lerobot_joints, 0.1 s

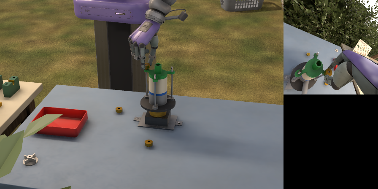R joints -45 90 73 -34 -78 72, 546 360 1002, -2 0 -100, 91 -41 -2, 3, tips 15 30 122, 17 63 122, 7 34 80, -9 30 73, -16 31 63. Torso joints 702. Base. Camera 1735 777 1561, -83 -30 -47, -33 94 -2
{"j1.pos": -44.9, "j2.pos": 90.4, "j3.pos": 72.7, "j4.pos": -34.2, "j5.pos": -78.4, "j6.pos": 72.3, "grip.pos": 4, "thumb_x.pos": 14.9, "thumb_y.pos": 29.9, "thumb_z.pos": 121.8, "index_x.pos": 16.7, "index_y.pos": 62.9, "index_z.pos": 122.4, "middle_x.pos": 6.9, "middle_y.pos": 33.5, "middle_z.pos": 80.2, "ring_x.pos": -8.7, "ring_y.pos": 30.0, "ring_z.pos": 73.2, "little_x.pos": -16.5, "little_y.pos": 31.0, "little_z.pos": 63.4, "t1.pos": 701.8, "forward.pos": 0.0, "left.pos": 0.0, "turn_left.pos": 0.0}

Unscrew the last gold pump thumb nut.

{"j1.pos": -40.5, "j2.pos": 90.4, "j3.pos": 31.4, "j4.pos": -22.6, "j5.pos": -61.2, "j6.pos": 40.5, "grip.pos": 0, "thumb_x.pos": 17.0, "thumb_y.pos": 50.8, "thumb_z.pos": 113.8, "index_x.pos": 18.9, "index_y.pos": 44.0, "index_z.pos": 117.0, "middle_x.pos": 6.8, "middle_y.pos": 32.6, "middle_z.pos": 76.2, "ring_x.pos": -8.7, "ring_y.pos": 29.0, "ring_z.pos": 69.2, "little_x.pos": -16.0, "little_y.pos": 30.5, "little_z.pos": 59.5, "t1.pos": 701.7, "forward.pos": 0.1, "left.pos": -0.2, "turn_left.pos": 0.0}
